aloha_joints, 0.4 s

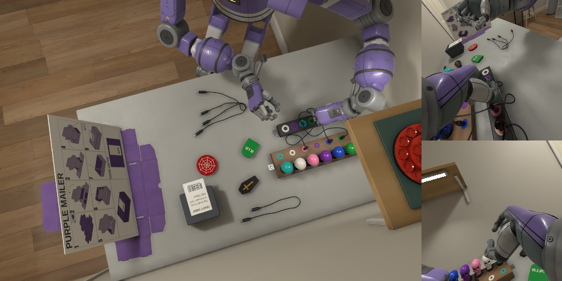R joints 48 1 -82 97 -62 -39 139, 353 299 185, 21 94 -27, 86 -5 51, 11, tips 17 29 107, 18 65 108, 6 44 74, -10 40 66. L joints -24 52 41 101 97 -76 -64, 244 448 58, -15 -6 -99, -68 73 6, 0, tips 35 -66 102, 20 -42 64, 5 -40 64, -10 -37 59. Torso joints 467. Base. Camera 746 213 1181, -22 -9 -97, -40 92 1
[-0.418, 0.915, 0.708, 1.760, 1.686, -1.327, -1.113, 0.00, 0.035, -0.066, 0.102, 0.020, -0.042, 0.064, 0.005, -0.040, 0.064, -0.010, -0.037, 0.059, 0.831, 0.022, -1.436, 1.689, -1.076, -0.681, 2.419, 0.11, 0.017, 0.029, 0.107, 0.018, 0.065, 0.108, 0.006, 0.044, 0.074, -0.010, 0.040, 0.066, 0.467, 0.000, 0.000, 0.000]

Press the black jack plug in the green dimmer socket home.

[-0.381, 0.903, 0.632, 1.711, 1.672, -1.293, -1.155, 0.00, 0.035, -0.066, 0.102, 0.020, -0.042, 0.064, 0.005, -0.040, 0.064, -0.010, -0.038, 0.059, 0.832, 0.020, -1.436, 1.687, -1.075, -0.681, 2.419, 0.11, 0.018, 0.029, 0.106, 0.018, 0.065, 0.108, 0.006, 0.043, 0.073, -0.010, 0.040, 0.066, 0.467, 0.000, 0.000, 0.000]
